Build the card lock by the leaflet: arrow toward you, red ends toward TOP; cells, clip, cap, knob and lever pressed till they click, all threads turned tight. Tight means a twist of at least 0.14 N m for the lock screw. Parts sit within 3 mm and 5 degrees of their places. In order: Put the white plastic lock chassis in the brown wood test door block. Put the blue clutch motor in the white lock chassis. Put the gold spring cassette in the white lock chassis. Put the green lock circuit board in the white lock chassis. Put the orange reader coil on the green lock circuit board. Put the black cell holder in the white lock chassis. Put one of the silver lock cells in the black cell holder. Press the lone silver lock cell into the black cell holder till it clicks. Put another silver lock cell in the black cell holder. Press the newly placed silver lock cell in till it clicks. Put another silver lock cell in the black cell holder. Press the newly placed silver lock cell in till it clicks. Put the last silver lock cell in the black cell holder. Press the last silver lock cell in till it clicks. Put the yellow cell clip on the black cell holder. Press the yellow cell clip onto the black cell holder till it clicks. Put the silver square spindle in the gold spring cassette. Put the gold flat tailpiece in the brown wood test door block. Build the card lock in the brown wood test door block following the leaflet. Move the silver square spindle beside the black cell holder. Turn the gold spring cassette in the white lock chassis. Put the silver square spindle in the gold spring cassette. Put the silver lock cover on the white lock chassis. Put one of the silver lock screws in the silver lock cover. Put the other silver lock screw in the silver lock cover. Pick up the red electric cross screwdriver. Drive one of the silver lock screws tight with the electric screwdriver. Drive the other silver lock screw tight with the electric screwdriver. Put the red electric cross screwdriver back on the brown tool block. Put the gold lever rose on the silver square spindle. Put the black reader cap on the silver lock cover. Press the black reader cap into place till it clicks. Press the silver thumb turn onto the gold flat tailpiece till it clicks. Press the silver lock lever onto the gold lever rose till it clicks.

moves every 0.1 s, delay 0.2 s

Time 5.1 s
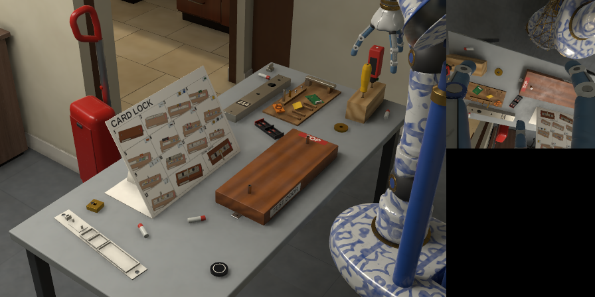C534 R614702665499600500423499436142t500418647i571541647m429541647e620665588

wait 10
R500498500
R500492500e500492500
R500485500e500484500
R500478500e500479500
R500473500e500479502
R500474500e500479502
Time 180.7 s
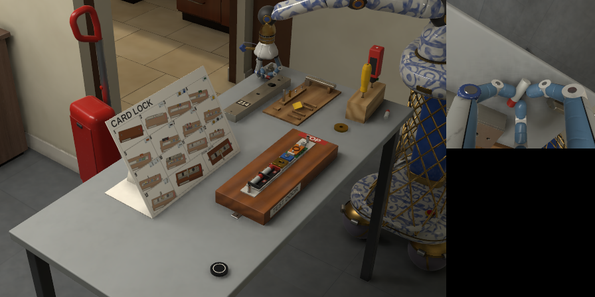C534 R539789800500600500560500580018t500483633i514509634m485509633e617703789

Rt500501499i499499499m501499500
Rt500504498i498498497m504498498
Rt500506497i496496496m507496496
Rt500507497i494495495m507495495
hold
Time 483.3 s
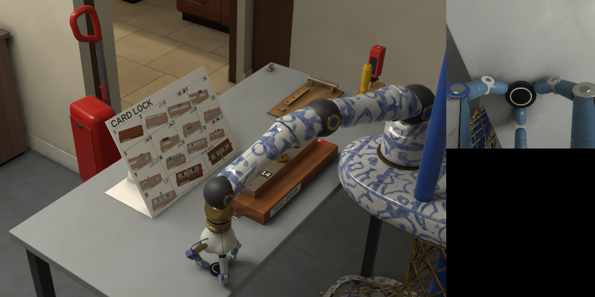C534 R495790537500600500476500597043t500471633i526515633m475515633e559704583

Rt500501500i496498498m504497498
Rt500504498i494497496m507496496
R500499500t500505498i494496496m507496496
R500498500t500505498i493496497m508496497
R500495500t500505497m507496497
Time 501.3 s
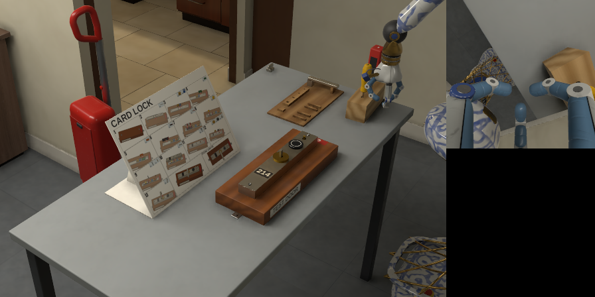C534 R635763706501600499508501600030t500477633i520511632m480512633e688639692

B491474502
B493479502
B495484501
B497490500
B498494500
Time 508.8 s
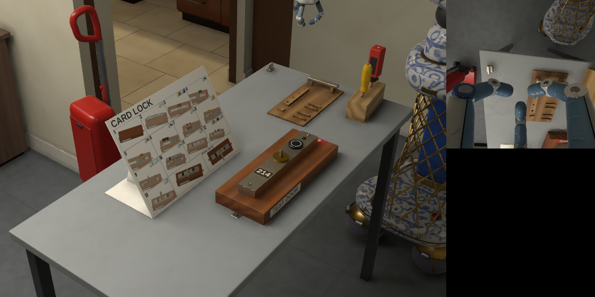C534 R570738807501600500556499417025t500479632i517510633m482510633e643662782

R458529510500483502500
R465541508500485502500
R475551506500489501500
R485555504500493501500
R492556501e491525498
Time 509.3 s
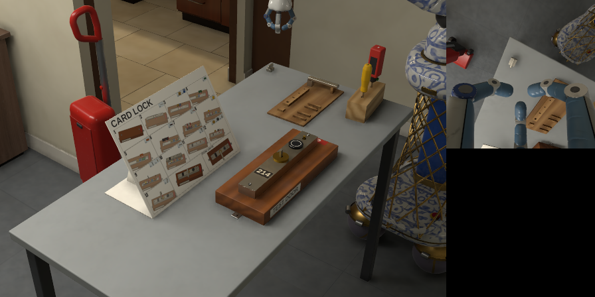C534 R549752813501600500579499438025t500479632i517510633m482510633e626687793

R497553500e493520495
R499544500
R500533501
R500518500
hold
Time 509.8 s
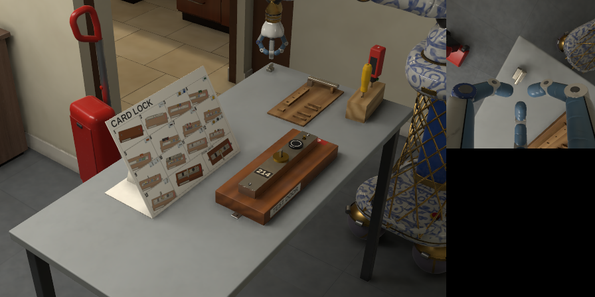C534 R546778813500600500581500442025t500479632i517510633m482510633e623698792

hold
hold
hold
hold
R500500499
hold
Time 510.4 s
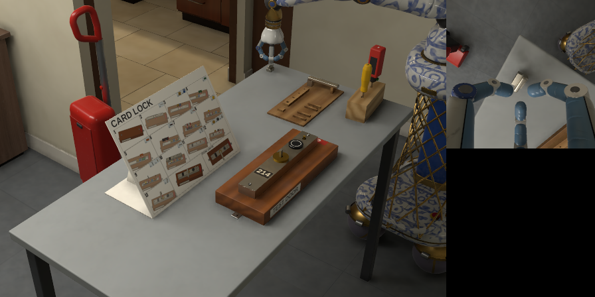C534 R546780813500600500581500442025t500479632i517510633m482510633e623699792

hold
hold
R502506501
R503513502
R502516502
R501515501
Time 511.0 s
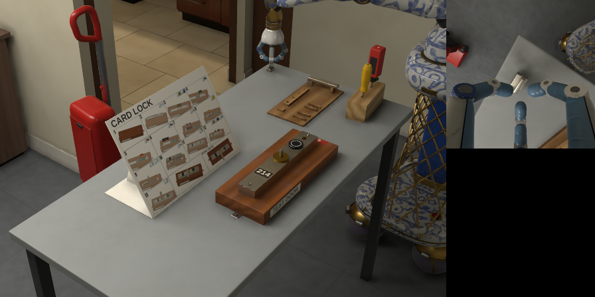C534 R547783813500600500581500442025t500479632i517510633m482510633e623699792

R501510500
hold
hold
Rt500504500i498499500m502499500
Rt500506500i496498500m504497500
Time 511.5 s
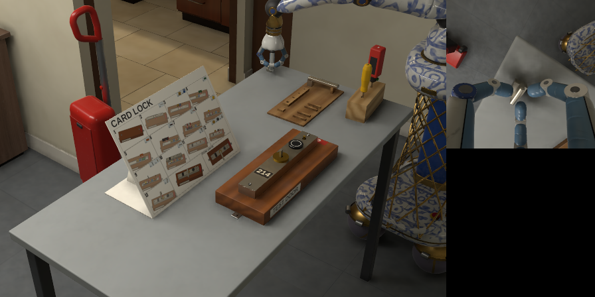C534 R547787814500600500581500442025t500479632i517510633m482510633e622701792

hold
Rt500504500i496497500m504497500
Rt500504500i496497500m505498500
Rt500501500i496497500m505498500
Rt500498500i495497500m500500499
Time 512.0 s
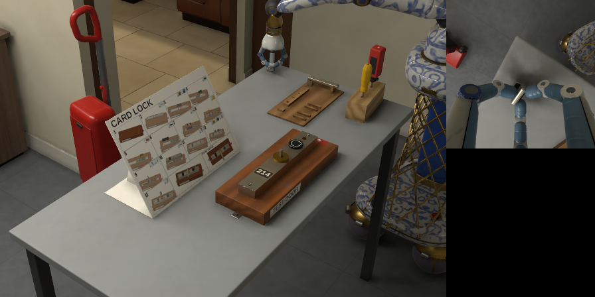C534 R547787814500600500581500442014t500486633i513507633m487507633e622701792

Ri495497499
Rt500502498i499499498m502498498
Rt500506497i498498497m506496497
Rt500508496i497497496m508495496
Rt500506497m505496497
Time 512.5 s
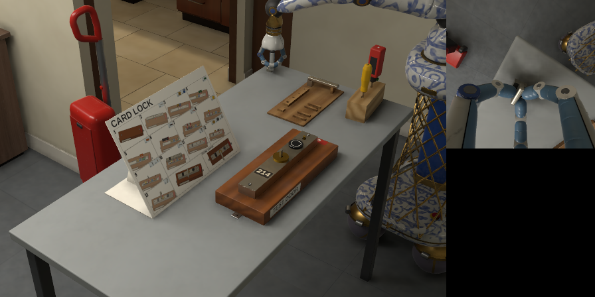C534 R547787814500600500581500442009t500485632i509506632m490506632e622701792

hold
R500499500t500504498i497496497
R500497500m502495498
R500492500
R500488500
R500486500
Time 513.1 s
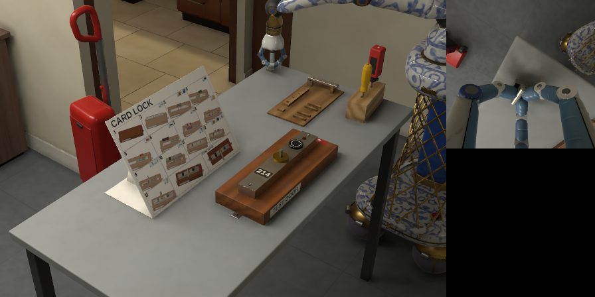C534 R547786814500600500581500442007t500486632i508506632m492506631e622700792

R500486500i498495498
R500491500
R501497500
hold
Rt500505497i499495497m501495497
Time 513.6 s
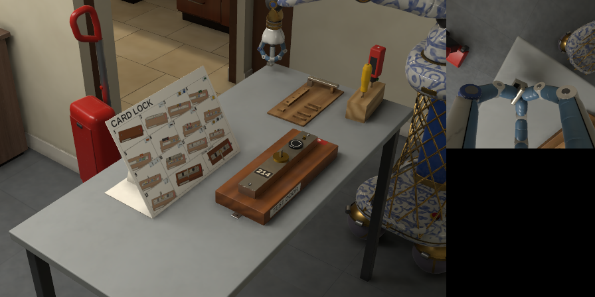C534 R547781814500600500581500442007t500486632i508506632m493506631e623697792

R501499498
R506496489499499500500
R512491478499497500500
R519486466500495500500
R524484459500493500500e517462467
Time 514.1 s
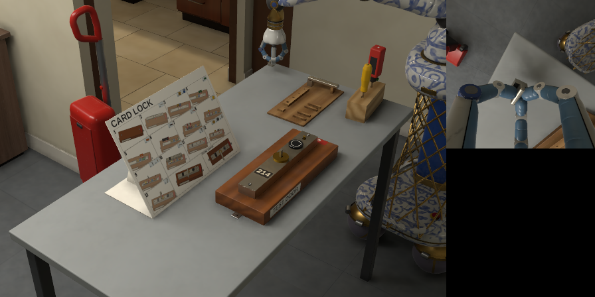C534 R549779809500600499582500443007t500486632i508505632m492506631e625692788

R527482454500491500500i500495498e520462467
R528481453500490499500e523462478
R528481452501489499500e524464489
R528481452500488499500
R527482452500487499500
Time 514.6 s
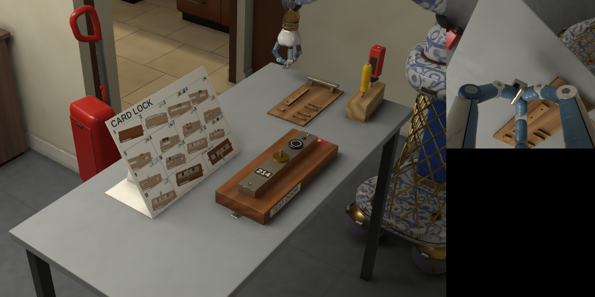C534 R563770786499600500590501457007t500486632i509505632m492506631e636671776

R527482452500487499500
R527482452500487500500m500494498
R528481453500486500500
R528481452500486499500
R527482452500486499500
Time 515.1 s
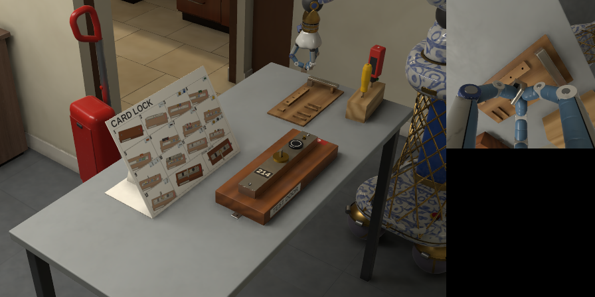C534 R577761761499600500598501479007t500485632i509505632m492505631e649659768

R527482453500487499500e522488485
R528481453500487499500
R528481452500487499500
R527482453500488500500
R527482452499489500500
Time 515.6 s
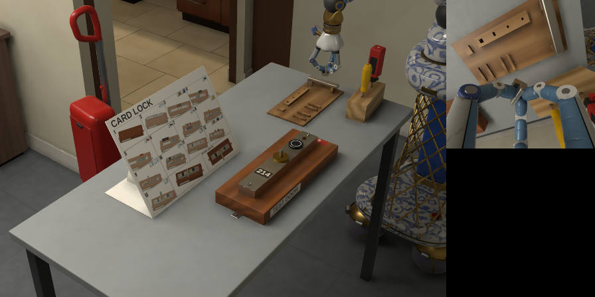C534 R591751736500600500600500503007t500485632i509505632m492505631e660653761

R527483453500490500500
R527482454500491499500
R525484458500492499500
R520487466499494499500
R515490474499496500500
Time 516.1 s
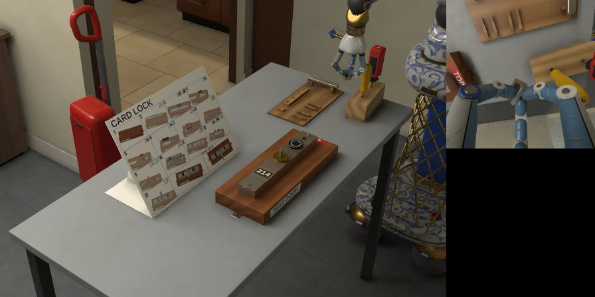C534 R604742712500600500598500521007t500485632i509505632m492505631e668650756

R508495486
hold
hold
hold
hold
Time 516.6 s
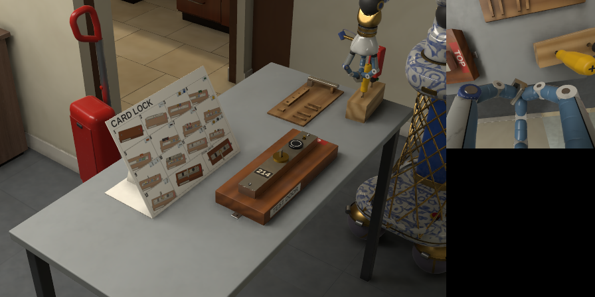C534 R608740705500600499597501524007t500485632i509505632m492505631e669650754

hold
B500501498
B500505492
B499510483
B499516473
B499522464
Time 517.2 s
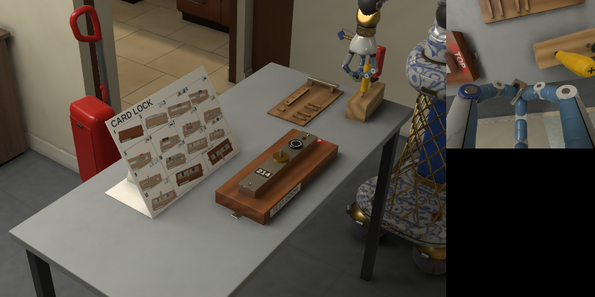C534 R608740707500600499598501522007t500485632i509505632m492505631e670650754

B499527455
B498532446
B499536439
B499540432
B499543427
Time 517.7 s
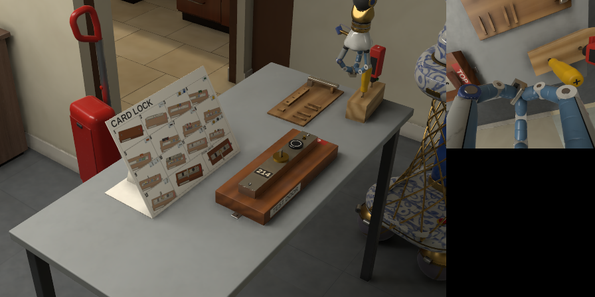C534 R605740717499600499600501505007t500485632i509505632m492505631e674650753

B499547422
B499549419
B499550416
B500551415
B500551415
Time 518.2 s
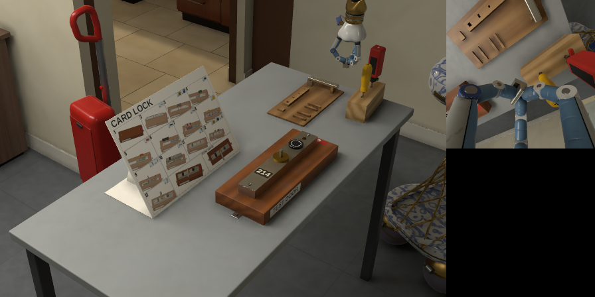C534 R603740734499600500597501477007t500485632i509505632m492505631e680650749

B499551414
B499549418
B499548420
B499545424
B499541430
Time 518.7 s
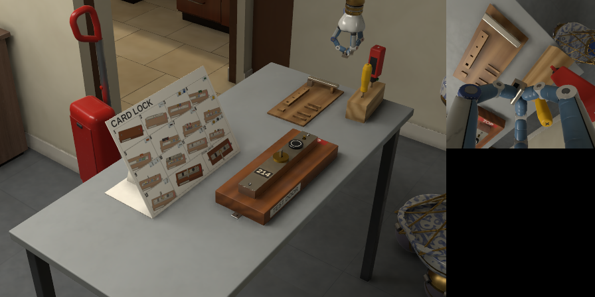C534 R607740752499600500586501449007t500485632i509505632m492505631e685650744

B499538436
B499535443
B499530451
B499524460
B499519468
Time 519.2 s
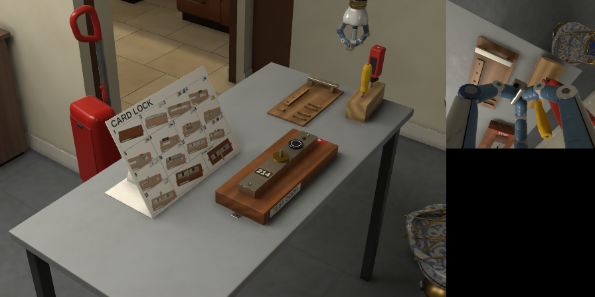C534 R614740764499600500573501431007t500485632i509505632m492505631e687650739

B499513477
B499507487
hold
hold
hold
